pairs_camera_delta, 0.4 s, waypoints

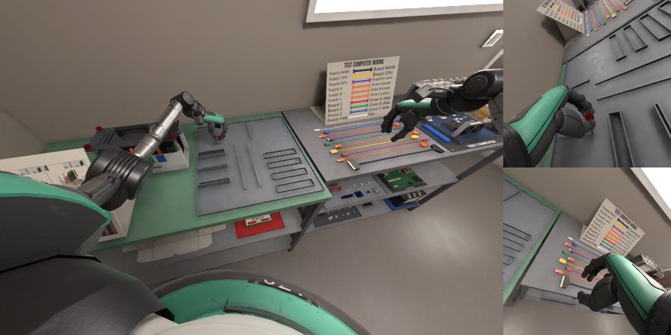R 436 -107 523, 1 65 76, 2 -76 65, 28, tips 15 25 124, 24 68 125, 7 68 125, -10 40 66, -21 39 60. L -148 -140 764, -1 63 77, -85 40 -34, 10, tips 16 -34 125, 24 -57 126, 7 -60 126, -10 -41 56, -22 -41 51. Base. Head 17 49. Camera 571, -1 -64 -77

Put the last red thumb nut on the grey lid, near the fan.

R: position x=+0 y=+0 z=-1 rotation rx=+0.1 ry=+0.1 rz=+0.2 grip=-1 thumb thumb_x=+0 thumb_y=+0 thumb_z=+0 index index_x=+0 index_y=-1 index_z=+0 middle middle_x=+0 middle_y=+0 middle_z=+0 ring ring_x=+0 ring_y=+0 ring_z=+0 little little_x=+0 little_y=+0 little_z=+0 | L: position x=-33 y=-60 z=-79 rotation rx=-0.2 ry=-0.2 rz=-0.4 grip=-10 thumb thumb_x=+1 thumb_y=-13 thumb_z=-4 index index_x=-1 index_y=+5 index_z=-1 middle middle_x=+0 middle_y=+7 middle_z=-3 ring ring_x=+0 ring_y=-2 ring_z=-1 little little_x=+0 little_y=-1 little_z=+0 | base forward=+0 left=+0 turn_left=+0.0 | head pan=+0.0 tilt=-0.1
